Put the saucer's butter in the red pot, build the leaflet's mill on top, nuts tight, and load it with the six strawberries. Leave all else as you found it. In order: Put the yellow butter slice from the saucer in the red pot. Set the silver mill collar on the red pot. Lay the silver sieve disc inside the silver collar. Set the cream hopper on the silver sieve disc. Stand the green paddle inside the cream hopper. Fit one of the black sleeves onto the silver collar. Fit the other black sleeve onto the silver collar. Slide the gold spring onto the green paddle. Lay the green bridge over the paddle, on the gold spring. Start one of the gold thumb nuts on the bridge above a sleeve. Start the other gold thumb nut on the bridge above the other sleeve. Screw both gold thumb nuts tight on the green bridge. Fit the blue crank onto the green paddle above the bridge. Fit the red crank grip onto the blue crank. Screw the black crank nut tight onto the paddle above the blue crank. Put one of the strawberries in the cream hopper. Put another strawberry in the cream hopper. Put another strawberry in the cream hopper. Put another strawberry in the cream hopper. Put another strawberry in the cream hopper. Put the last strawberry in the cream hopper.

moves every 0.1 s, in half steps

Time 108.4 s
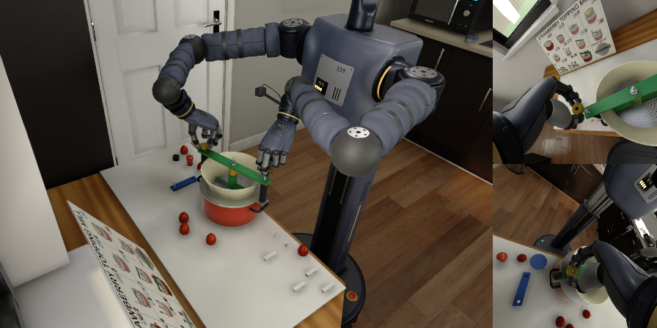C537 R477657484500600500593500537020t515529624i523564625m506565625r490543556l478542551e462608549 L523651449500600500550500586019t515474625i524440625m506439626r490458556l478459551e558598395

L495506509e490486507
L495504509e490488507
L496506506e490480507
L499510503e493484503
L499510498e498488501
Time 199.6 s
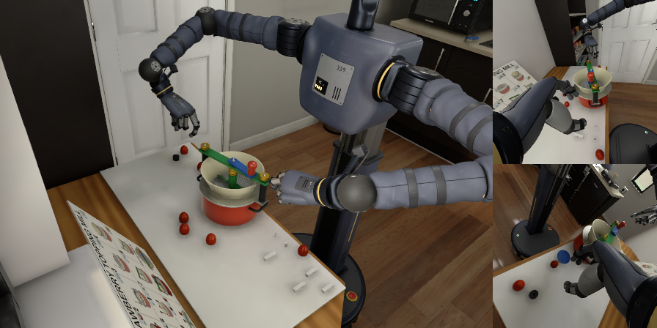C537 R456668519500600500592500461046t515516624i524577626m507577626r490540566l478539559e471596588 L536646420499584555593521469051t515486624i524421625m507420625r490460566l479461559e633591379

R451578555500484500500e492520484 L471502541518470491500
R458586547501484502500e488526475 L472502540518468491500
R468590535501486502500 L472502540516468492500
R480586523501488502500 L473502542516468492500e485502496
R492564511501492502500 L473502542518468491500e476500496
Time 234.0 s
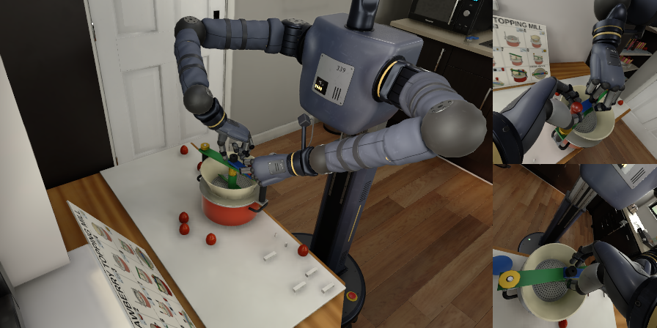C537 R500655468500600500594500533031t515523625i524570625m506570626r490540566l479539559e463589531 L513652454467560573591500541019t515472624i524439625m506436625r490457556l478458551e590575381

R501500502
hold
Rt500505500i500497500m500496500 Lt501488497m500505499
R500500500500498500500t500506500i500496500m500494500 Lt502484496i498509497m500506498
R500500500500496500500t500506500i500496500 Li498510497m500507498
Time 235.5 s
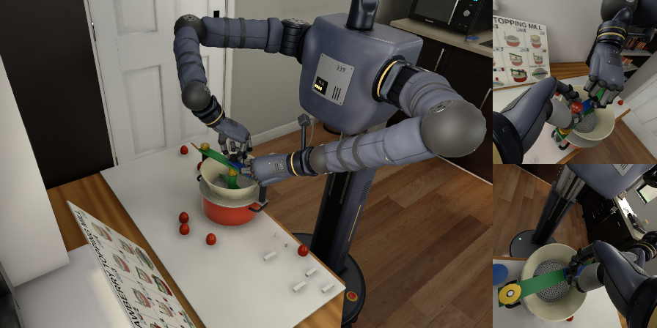C537 R500655468500600500600500508017t515531624i524562626m506563626r490540562l479539556e462589535 L513652454467560573591500541019t515471624i524439626m507436626r490457556l478458551e590575381

R501500502500580500500r500500497l500500498e493490570
R500500500500592500500r500500497l500500498
R500500500498596501500e502470574
R500500500498594501500t501513497i499494499m500493497r500501497l500501498
R500500500500580500500t501514496m500492496
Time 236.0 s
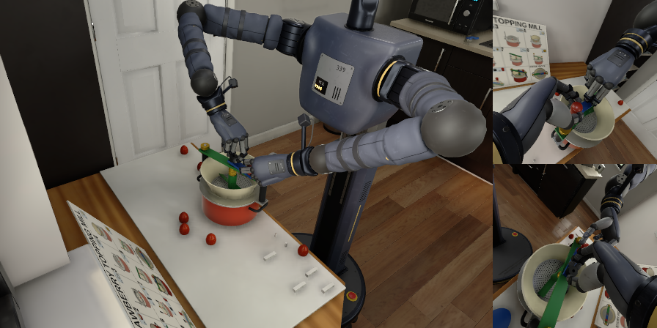C537 R500655468500600500572500431016t515531624i524562625m506563626r491540558l479540553e461583554 L513652454467560573591500541019t516471624i525439626m507436626r490457556l478458551e590575381

R500500500499564498500i499493498e510450522
R499500498500556500500r499501499l500501499
R499500498500552500500
R500500500500550500500t501511497i499495498m500493497r499501499l500501499e509464496
R501500502500548500500t501510498m500494498r500501499l500501499e499508512
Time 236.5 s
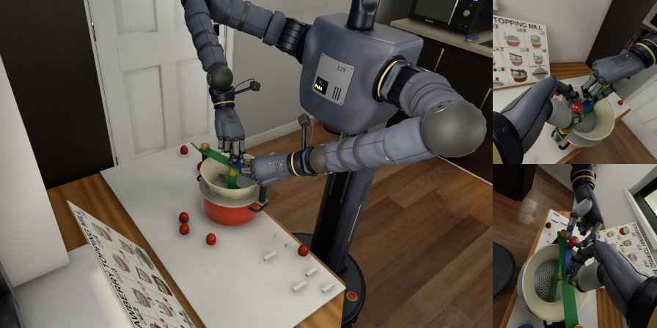C537 R500655468500600500531500405016t515531624i524562625m506563625r490542557l478541551e464570556 L513652454467560573591500541019t516471624i525439626m507436626r490457556l478458551e589575381

R500500500500546500500e490550520
R497500499500550500500t501510497r500502499e487568519 L500498500t500485496
R498500501500564500500t501511497
R499500498500578500500
R499500498500588500500
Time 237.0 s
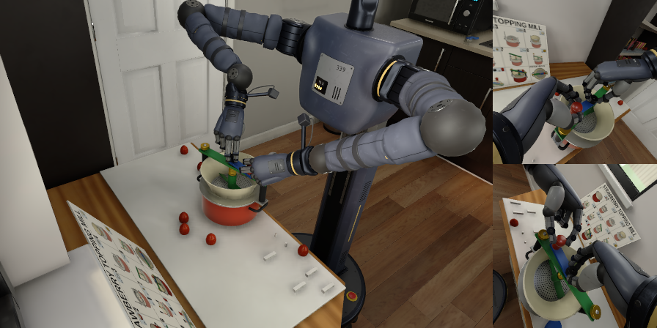C537 R500655468500600500473501404016t515532624i524562625m506563626r490543556l478542551e462583557 L513652454467560573591500541019t515471624i525439626m507436626r490457556l478458551e589575381

R499500498500596500500e494526418
R499500498500598500500
R497500499501598502500e507514388
R498500501501598502500t501512496i498494498m500492497 L502498499
R500500500501598502500t501510497i498495499m500494498e524492391
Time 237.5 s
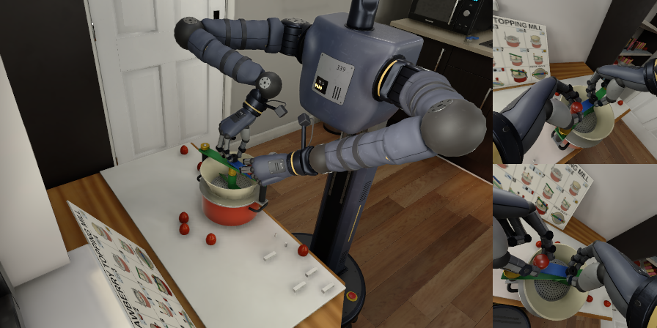C537 R500655468501600499407501462016t515531624i524562625m506562625r490543556l478542551e463590531 L513652454467560573591500541019t515471624i525439626m507436626r490457556l478458551e589574381

R498500501503598501500e536448394
R498500501503598501500t501512497e544422406
R498500501501592502500t501514496i499495498m500494497e538448431
R499498503500582500500t502516495i499494498m500493497e526478457
R499500503500564500500 L500498500
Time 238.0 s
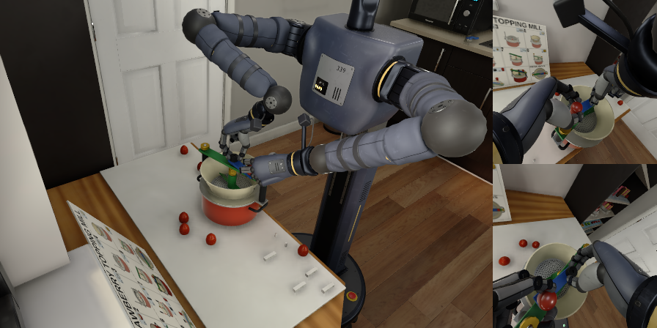C537 R500655468500600500410500543016t514530624i524561625m506562625r490543556l478542551e472578510 L513652454467560573591500541019t515471624i525439626m507436626r490457556l478458551e589575381

R500500500500544500500e493560494
R500500500500524500500e483582510
R496500502t502512497i499495499m500494498
R498500501500502500500t502510497i499496499m500495498
Rt502512497
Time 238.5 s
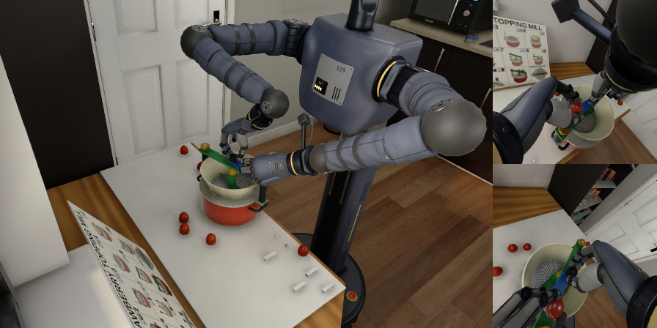C537 R500655468500600500418500557016t515530624i524561625m506562625r490543556l478542551e471589510 L513652454467560573591500541019t515471624i525439626m507436626r490457556l478458551e590574381

R501500502t502515496i499495499m500494498
Rt502514497
Rt502512497i499496499m500495498
hold
Rt501506498i500498499m500498499
R498502501t500500499i500501500m500501500
R498502501500498500500t500498500i500502500m500502500
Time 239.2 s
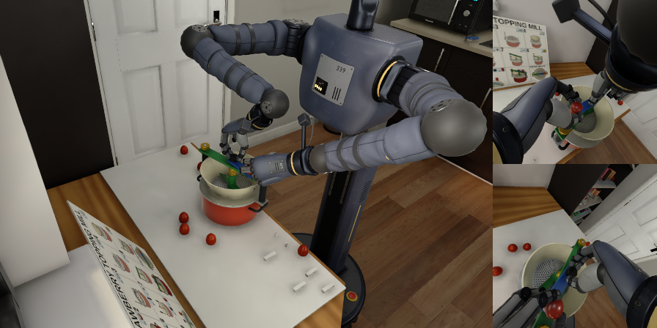C537 R500655468500600500417500556019t515528624i524561625m506562625r490543556l478542551e470589510 L513652454467560573591500541019t515471624i525439626m507436626r490457556l478458551e590574381

R500500500500494500500t500498500i500504500m500503500
R500498500500484500500t500497500i500505500m500504500e501482502
R502498499500472500500t500495500i500507500m500506500r500499502l500499501
R502498499500452500500r500498506l501498505
R500500500500432500500t500498500r500498504l500498504
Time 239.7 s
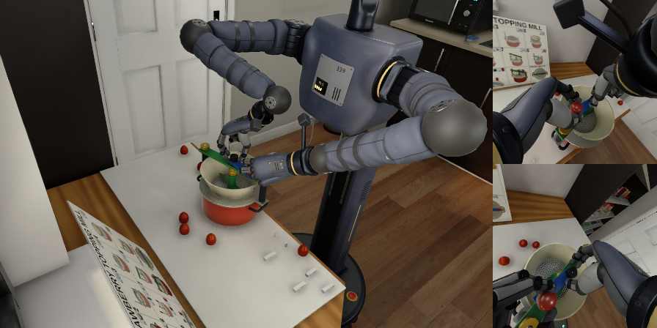C537 R500655468500600500405500530031t515523625i524569625m506569625r490542559l478540553e470586512 L513652454467560573591500541019t515471624i525439626m507436626r490457556l478458551e590574381

R501500502500418500500r500497504l501498504
R501500502500410500500t500501500r500498504l500499504e483468552 Lt502485496m500508497
R500498500500408500500
R502498499500408500500l500501503e477472582
R503500501500406500500r500500502l501500502
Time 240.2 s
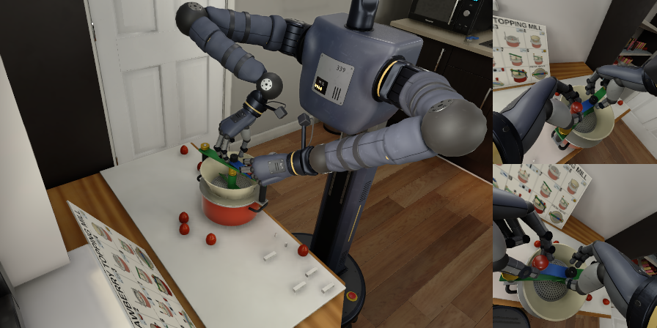C537 R500655468500600500414500448031t515524625i524570625m506570625r490539564l478539559e465578527 L513652454467560573591500541019t515471624i525439626m507436626r490457556l478458551e590574381

R500500500500406500500e485482603
R498500501499406498500
R500498500499406498500r500501501e498482598
R500498500500408500500
R500500500500408500500e514452544
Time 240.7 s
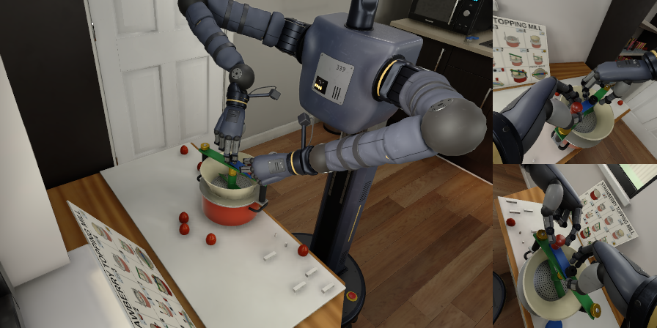C537 R500655469499600501486501401031t515524625i524570625m506570625r490540566l479539560e463573552 L513652454467560573591500541019t515471624i525439626m507436626r490457556l478458551e590574381

R499500498499428498500
R498498496499458498500
R499498498499474498500
R500500500499478498500
R500500500500478500500
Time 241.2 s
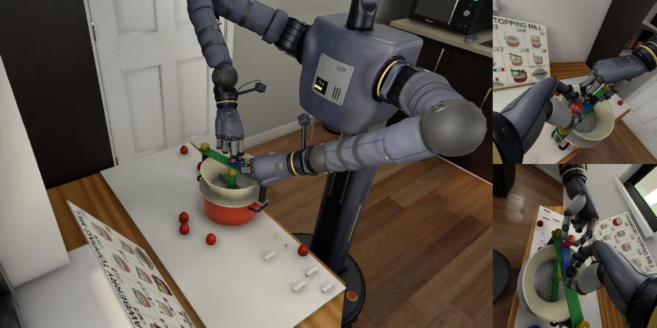C537 R500655468500600500523500403031t515524625i524570625m506570625r490540566l479539560e467562552 L513652454467560573591500541019t515471624i525439626m507436626r490457556l478458551e590574381

R500500500502478499500
R499500498502478499500e523454465
R498500496499480503500
R499500498498474501500
R501500502500458500500e451620561
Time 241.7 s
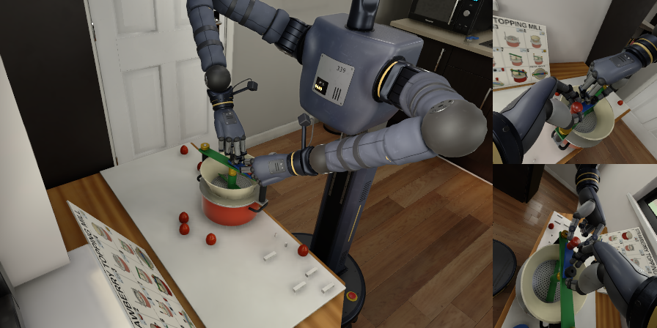C537 R500655468500600500544500410031t515524625i524570625m506570625r490540566l479539560e468559549 L513652454467560573591500541019t515471624i525439626m507436626r490457556l478458551e589574381

R500500504500444500500e458634551
R499500503500438500500e474614519
R500500500500426500500
R501500497500412500500
R501500497500406500500e496532431
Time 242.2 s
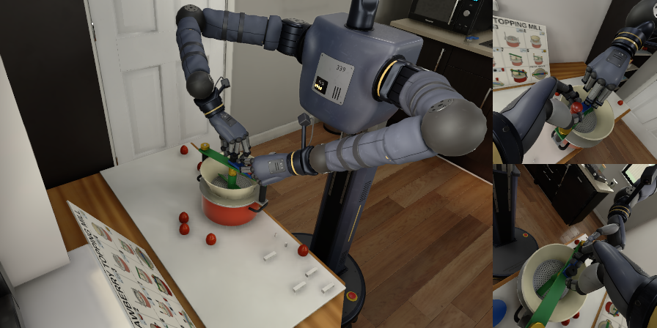C537 R500655468500600500591500459031t515524625i524570625m506570625r490540566l479539560e461586551 L513652454467560573591500541019t515471624i525439626m507436626r490457556l478458551e590574381

R502500499500406500500
R502500499500410500500
R501500502501420502500e509508425
R500500500501438502500
R500500500500460500500
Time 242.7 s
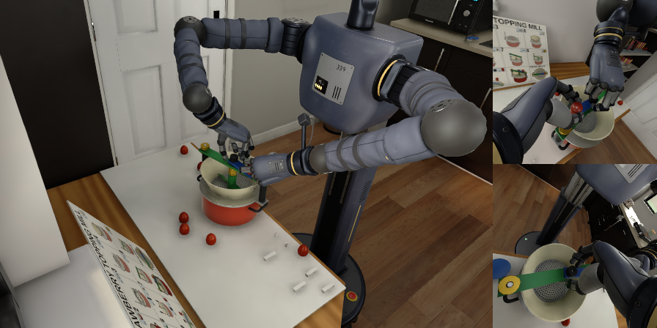C537 R500655468500600500596500529031t515524625i524570625m506570625r490540566l479539560e462590533 L513652454467560573591500541019t515471624i525439626m507436626r490457556l478458551e589574381

R501500502500480500500
hold
hold
hold
R502500499500498500500t500506500i500495500m500495500 Lt502482494i497511496m499508496
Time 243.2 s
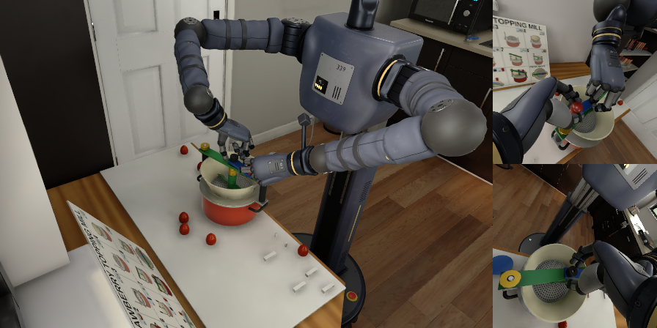C537 R500655468500600500594500534031t515524625i524570625m506570625r490540566l479539560e463590531 L513652454467560573591500541019t515471624i524439626m507436626r490457556l478458551e590574381

R502500499500496500500 Lt502480494i497513496m499509496
Rt500506500i500495500m500495500 Lt502479494
R502500499501504502500t500505500i500495500m500495500
Rt500502500i500495500m501495500e500494500 Lt502479493
R501500502500502500500t500500499i500495500m501494500
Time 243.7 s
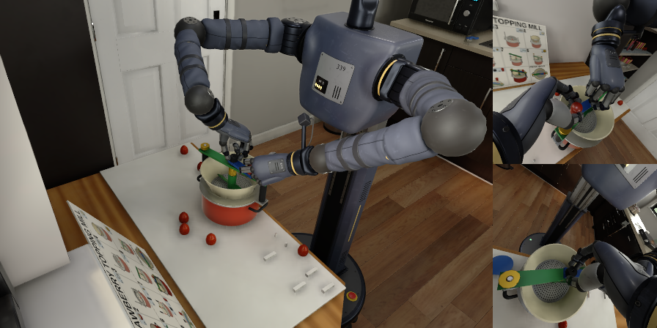C537 R500655468500600500594500534019t515529625i524563626m506563626r490540566l479539560e463590530 L513652454467560573591500541018t515471625i524440626m506436625r490457556l478458551e589574381

Rt501509497i499498499m500497498r500500499l500500499
R500502500500502500500t502517495i499496498m499495497r500500497l500500497
R500500500500512500500t503523493i498494497m499493495l501500497
R500500500500528500500t502517495m500493497r500500497
R500500500500548500500r500500497l501501497e494494538
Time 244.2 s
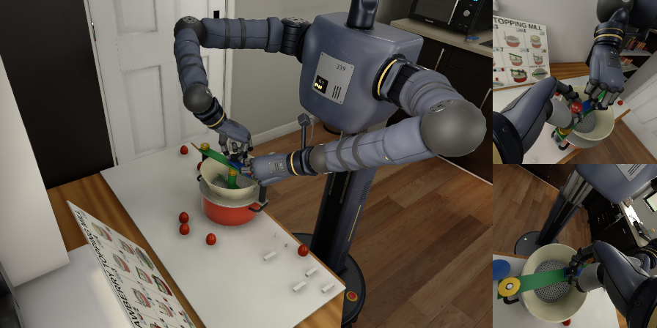C537 R500655468500600500598500519016t515532624i524563625m506563625r490540563l479539557e462590533 L513652454467560573591500541018t515471624i524440626m506436625r490457556l478458551e589574380

R502498499500564500500i499492498m500492497
R503498501500570500500t502516495r500500497
R500500500497572499500t502517495r500500497l500500498e496488566
R500500500497574499500l500500498
R503500501500574500500t502518494i498492497r500501497l500500498 L502498499
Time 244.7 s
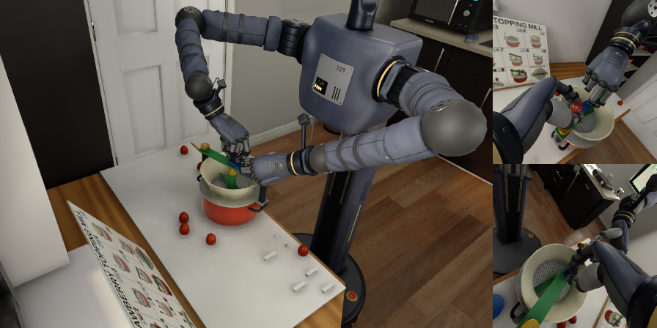C537 R500655468500600500589500454016t515532624i524563625m506563625r490540558l479540553e461587549 L513652454467560573591500541018t515471624i524439626m506436625r490457556l478458551e590574381

R502500499500572500500i498491497m500491496l500501498e505466544
R500500500500572500500t502519493
R500500500500566500500r499501499
R502500499500558500500l500501499
R500500500500554500500t503519494r499502499
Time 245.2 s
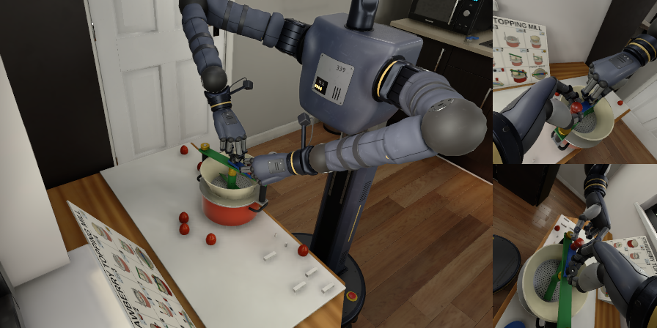C537 R500655468500600500547500412016t514532624i524562625m506563625r490541556l478541551e463575557 L513652454467560573591500541018t515471624i524439626m506436625r490457556l478458551e590574381

R502500499500552500500e505476502
R502500499502552499500e496522511
R500500500500556500500e492550515
R500500500500566500500
R499500498500572500500 L502498499
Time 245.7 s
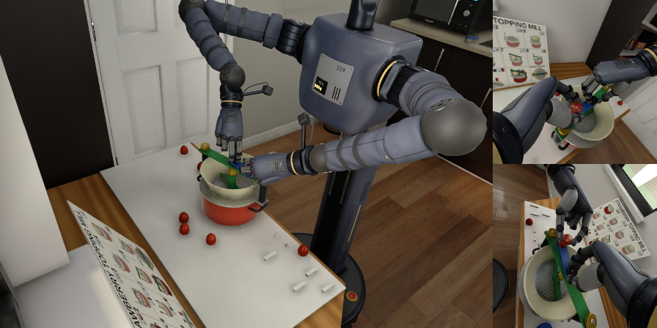C537 R501655469500600501495501400016t515532624i524562625m507563625r490543556l478542551e462580559 L513652454467560573591500541018t515471624i524439626m506436625r490457556l478458551e590574381

R499500498498574501500
R499498498498576501500e493522448
R499498498500576500500
R499500498500574500500
R500500500500574500500e504510416
